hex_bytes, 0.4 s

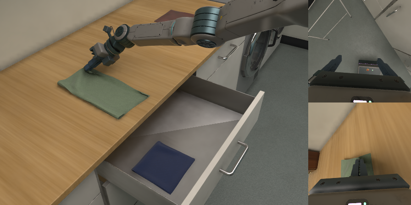R -289 628 966, -79 61 -2, 48 64 60, 2. L -225 634 -100, 0 100 0, -16 0 99, 110. Camera 1534, -3 65 76, 100 4 0

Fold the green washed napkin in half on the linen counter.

83783E7D67E685381BFC2800800800800800800000
